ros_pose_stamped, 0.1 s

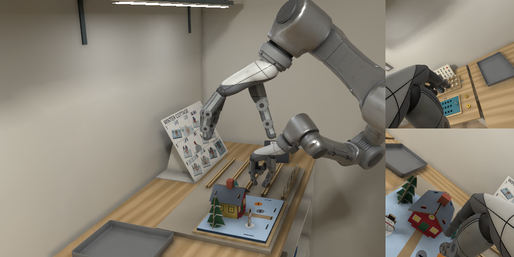R 531 -221 934, 9 -3 -100, 96 -27 9, 4, tips 16 36 134, 17 66 136, 7 47 80, -11 44 71. L 589 251 1249, 0 0 -100, -100 0 0, 104, tips 9 10 133, 25 -112 135, 6 -113 135, -11 -113 131. Base. Camera 575 996 1465, 14 -95 -27, -99 -13 -3
right_pose: {position: {x: 0.5309, y: -0.2206, z: 0.9340}, orientation: {x: 0.797, y: 0.603, z: 0.027, w: 0.038}}
right_gripper: {position: 0.0042}
right_thumb: {thumb_x: 0.0161, thumb_y: 0.0358, thumb_z: 0.1343}
right_index: {index_x: 0.0166, index_y: 0.0657, index_z: 0.1357}
right_middle: {middle_x: 0.0069, middle_y: 0.0468, middle_z: 0.0799}
right_ring: {ring_x: -0.0105, ring_y: 0.0438, ring_z: 0.0710}
left_pose: {position: {x: 0.5886, y: 0.2513, z: 1.2486}, orientation: {x: 0.707, y: -0.707, z: 0.000, w: 0.001}}
left_gripper: {position: 0.1037}
left_thumb: {thumb_x: 0.0088, thumb_y: 0.0100, thumb_z: 0.1331}
left_index: {index_x: 0.0249, index_y: -0.1124, index_z: 0.1349}
left_middle: {middle_x: 0.0065, middle_y: -0.1126, middle_z: 0.1353}
left_ring: {ring_x: -0.0113, ring_y: -0.1132, ring_z: 0.1313}
base: {forward: 0.0000, left: 0.0000, turn_left: 0.000}

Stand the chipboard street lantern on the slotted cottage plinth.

right_pose: {position: {x: 0.5187, y: -0.2722, z: 0.9372}, orientation: {x: 0.799, y: 0.599, z: 0.023, w: 0.035}}
right_gripper: {position: 0.0045}
right_thumb: {thumb_x: 0.0162, thumb_y: 0.0364, thumb_z: 0.1344}
right_index: {index_x: 0.0164, index_y: 0.0657, index_z: 0.1357}
right_middle: {middle_x: 0.0069, middle_y: 0.0467, middle_z: 0.0799}
right_ring: {ring_x: -0.0105, ring_y: 0.0439, ring_z: 0.0711}
left_pose: {position: {x: 0.5888, y: 0.2516, z: 1.2485}, orientation: {x: 0.707, y: -0.707, z: 0.000, w: 0.001}}
base: {forward: 0.0001, left: 0.0001, turn_left: 0.000}
